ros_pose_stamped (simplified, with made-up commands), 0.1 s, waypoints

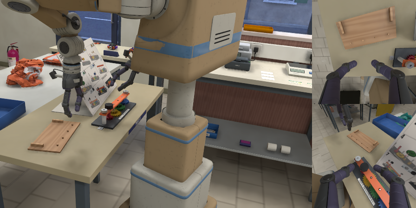R 316 -10 159, 25 69 -67, 94 -34 0, 46, tips 0 -32 146, 0 31 147. L 305 240 130, 0 1 -100, 31 -95 0, 35, tips 0 26 146, 0 -25 147. Base. Camera -459 911 594, 49 -78 -39, -83 -55 7
right_pose: {position: {x: 0.3158, y: -0.0099, z: 0.1594}, orientation: {x: -0.748, y: -0.527, z: -0.331, w: 0.231}}
right_gripper: {position: 0.0463}
right_thumb: {thumb_x: 0.0000, thumb_y: -0.0317, thumb_z: 0.1456}
right_index: {index_x: 0.0000, index_y: 0.0312, index_z: 0.1465}
left_pose: {position: {x: 0.3055, y: 0.2404, z: 0.1303}, orientation: {x: -0.988, y: -0.157, z: -0.001, w: 0.002}}
left_gripper: {position: 0.0347}
left_thumb: {thumb_x: 0.0000, thumb_y: 0.0262, thumb_z: 0.1459}
left_index: {index_x: 0.0000, index_y: -0.0251, index_z: 0.1469}
base: {forward: 0.0000, left: 0.0000, turn_left: 0.000}

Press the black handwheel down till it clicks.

right_pose: {position: {x: 0.3097, y: -0.0294, z: 0.1930}, orientation: {x: -0.731, y: -0.516, z: -0.364, w: 0.257}}
right_gripper: {position: 0.0461}
right_thumb: {thumb_x: 0.0000, thumb_y: -0.0318, thumb_z: 0.1456}
right_index: {index_x: 0.0000, index_y: 0.0309, index_z: 0.1465}
left_pose: {position: {x: 0.3055, y: 0.2402, z: 0.1305}, orientation: {x: -0.988, y: -0.157, z: -0.001, w: 0.003}}
left_gripper: {position: 0.0356}
left_thumb: {thumb_x: 0.0000, thumb_y: 0.0263, thumb_z: 0.1458}
left_index: {index_x: 0.0000, index_y: -0.0250, index_z: 0.1469}
base: {forward: 0.0001, left: 0.0001, turn_left: 0.001}
